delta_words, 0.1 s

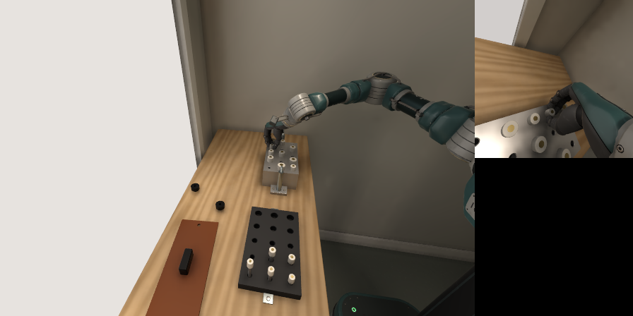R 137 493 767, 1 100 1, -56 0 83, 10, tips 14 34 124, 24 61 126, 6 57 126, -10 43 56, -22 41 51. Base. Camera 1439, -1 59 81, 100 1 0

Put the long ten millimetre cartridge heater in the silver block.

R left 1 up 8 near 1 tipaway 0 open 3t500499500i499502500m500502500r500500500l500500500
